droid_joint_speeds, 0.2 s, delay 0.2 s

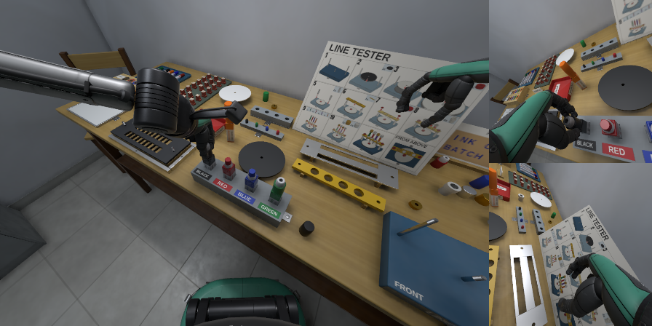R joints 96 93 -70 108 93 -68 4, 491 -423 200, 0 0 -100, 98 20 0, 47, tips 15 16 125, 24 77 125, 6 78 125, -9 41 66, -21 39 60. L joints 140 40 -127 129 67 -61 94, 466 86 117, 0 0 -100, -100 3 0, 19, tips 15 -29 125, 24 -62 126, 6 -64 125, -10 -40 59, -21 -40 53. Torso joints 189. Base. Camera 166 -3 429, 63 -2 -78, -3 -100 1

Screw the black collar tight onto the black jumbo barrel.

[0.00, 0.00, 0.00, 0.00, 0.00, 0.00, 0.00, 0.51, 0.000, 0.000, 0.000, 0.000, 0.000, 0.000, 0.000, 0.000, 0.000, 0.000, 0.000, 0.000, 0.000, 0.000, 0.000, -0.16, 0.29, 0.05, -0.34, 1.19, 0.70, -2.56, 0.95, 0.000, 0.000, 0.000, 0.000, 0.000, 0.000, 0.000, 0.000, 0.000, 0.000, 0.000, 0.000, 0.000, 0.000, 0.000, 0.001, 0.000, 0.000, 0.00]
